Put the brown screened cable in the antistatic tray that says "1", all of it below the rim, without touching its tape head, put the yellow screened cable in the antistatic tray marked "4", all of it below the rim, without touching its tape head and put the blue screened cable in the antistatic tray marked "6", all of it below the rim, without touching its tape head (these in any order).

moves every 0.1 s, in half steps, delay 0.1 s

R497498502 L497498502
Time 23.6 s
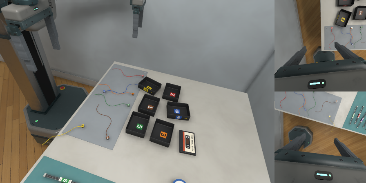C543 R429585374500600500481500402128e351502343 L509598469500600500481500402128e485545550

hold
R497498500
R496500495 L500498503
R493502490502500499500
R492504486
R488506481502500496500e480520490
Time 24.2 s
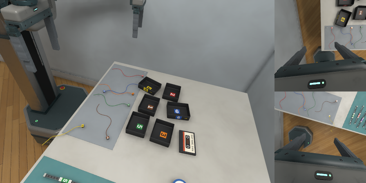C543 R429586373500600500481500402128e351503342 L509598469500600500481500402128e485545550

R486508478502500496500e477522490
R483512475502498496500e472530486
R483514471505498496500e471538485
R483520471505496496500e468546481
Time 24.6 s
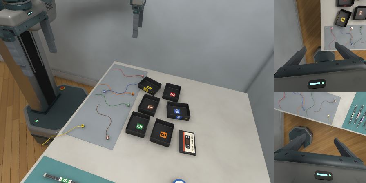C543 R427587369502600502482502402128e346507340 L509598469500600500481500402128e485545550

R481524469506496495500e468552481
R481530472506494495500e470560480
R482536473506494495500e474566479
R485542477508490497500e477572477
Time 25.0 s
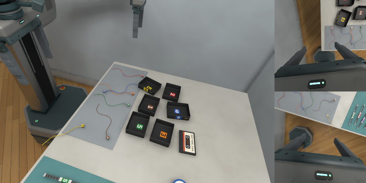C543 R425591364505600506484506401128e340516337 L509598469500600500481500402128e485545550

R488546481508488497500e485578477
R493550488508486497500e490582477
R498554494509484496500e496590478
R504558502509480496500e506596478
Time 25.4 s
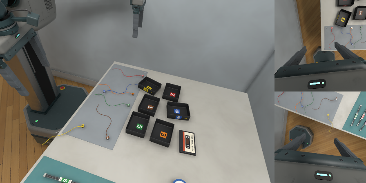C543 R423598360506599511490511401128e336527334 L509598469500600500481500402128e485545550

R509560508509476496500e514600479
R517560515508474497500e527602479
R524560522506472495500e538602481
R530558530505468496500e548598484
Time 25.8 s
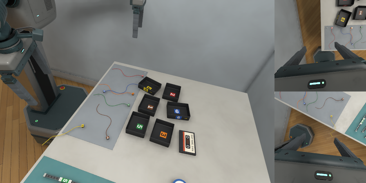C543 R424608360507598517502517402128e336542330 L509598469500600500481500402128e485545550

R536556538504466495500
R542552541504464495500e567586489
R546548543502462496500e572578493
R548540546499460496500e580566496
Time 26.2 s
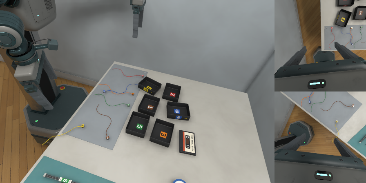C543 R430618365506598521521520404128e344556328 L509598469500600500481500402128e485545550

R550534550496458495500e588554500
R553530550494458495500e587544502
R553524550494458495500e589534505
R552518546492460496500e592524508 L497498502
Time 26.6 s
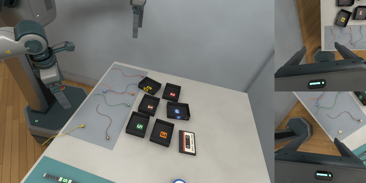C543 R438624372503598522542518411128e357565328 L509598469500600500481500402128e485545550

R551512544490460497500e590516509
R549508541489462496500e591506514
R546504538488462497500e587504514
R544500534486464495500e579498515
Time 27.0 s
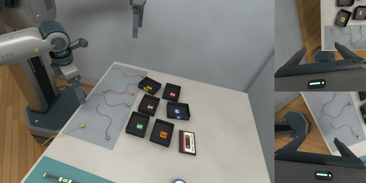C543 R447627379500598518561514422128e371568329 L509598469500600500481500402128e485545550

R540498530485468497500e574488514
R537496525485470497500e571488517
R534494522486474498500e561486514
R529492518488476497500e554484514
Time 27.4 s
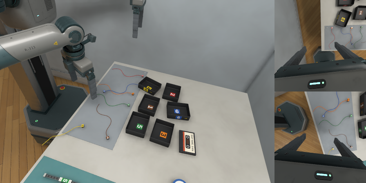C543 R454628384499600510575507435128e383567332 L509598469500600500481500402128e485545550

R527490515489478498500e548484514
R521490511490482497500e540484512
R517492509492486499500e533488510
R512494509493490498500e528492511
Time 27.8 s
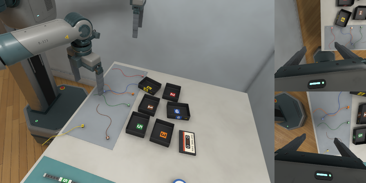C543 R458627386500600503583502444128e390564334 L509598469500600500481500402128e485545550

R508494507494492499500e520496507
Re514496505
hold
hold
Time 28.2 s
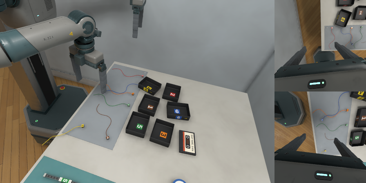C543 R460626387500600500586500449128e393563335 L509598469500600500481500402128e485545550

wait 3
R498496504
R498494504
hold
hold
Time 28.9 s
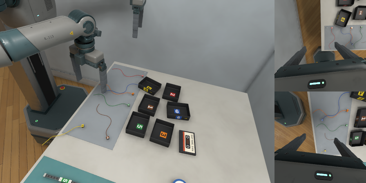C543 R460626387500600500586500449128e394563335 L509598469500600500481500402128e485545550

hold
R500500503500500500460
R505510506500494500460
R513522510500486500460
R527544515500472500460
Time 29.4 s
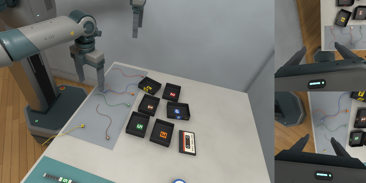C543 R461627388500600500587500450088e394563335 L509598469500600500481500402128e485545550

R535560519500460500460
R535560519500460500461
R529548515499470498500
R517528512499482498500
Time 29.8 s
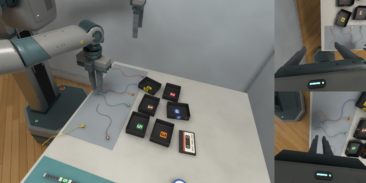C543 R466636390499600500595501468020e399567337 L509598469500600500481500402128e485545550

hold
hold
hold
hold
R498510491
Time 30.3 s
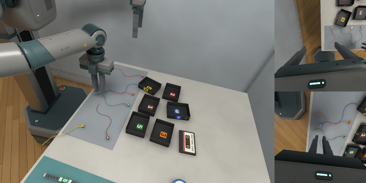C543 R468638391500600500596500473020e401569338 L509598469500600500481500402128e485545550

R497522480
R496540462500502500500
R496552452
R496556458
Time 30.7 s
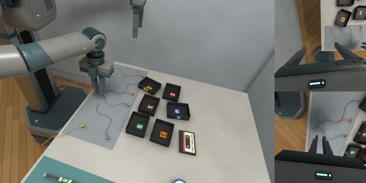C543 R468641388500600500596500473020e399570338 L509598469500600500481500402128e485545550

R495552474500502500500
R497542487
R499532496
R500518500
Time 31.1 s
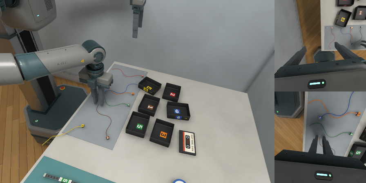C543 R467650383499600500596501472020e396573337 L509598469500600500481500402128e485545550

hold
hold
R498508501
hold
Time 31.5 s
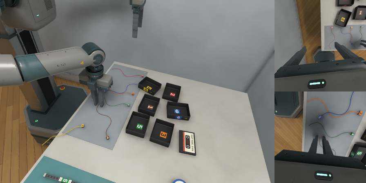C543 R467652383500600500596500472019e396574337 L508598469500600500481500402128e485545550

hold
R498506501
R498502501500500500481
hold
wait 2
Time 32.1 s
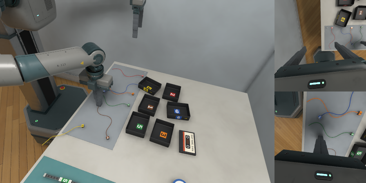C543 R467652383500600500596500472000e396574337 L509598469500600500481500402128e485545550

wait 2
R499484498
R501464492e503478498
R512434473
R521408451
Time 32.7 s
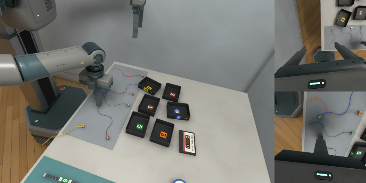C543 R468650382500600500596500472000e396573337 L509598469500600500481500402128e485545550

R533394425
R541388406
R547386391
R550386384
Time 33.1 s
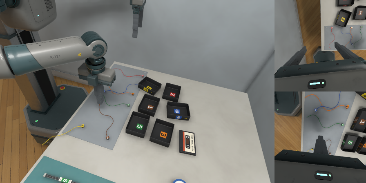C543 R472635371500600500596500472000e395566335 L509598469500600500481500402128e485545550

R549386387
R544386396
R535384418
R525386441e531452514
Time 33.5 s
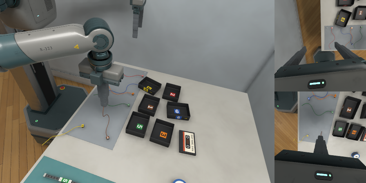C543 R480617353500600501596500472000e397559336 L509598469500600500481500402128e485545550

R517386469497504500500e532452516
R515390493497510500500e537450519
R519396515498514501500e544452524
R527406529500514500500e546450528
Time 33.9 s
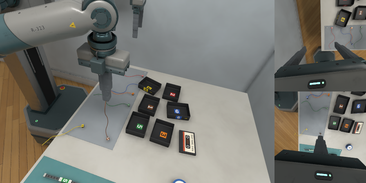C543 R484600346500600501595500470000e401552338 L509598469500600500481500402128e485545550

R538428544500514500500e550448532
R548454554500514500500
R561478567497516500500
R572492578497516500500
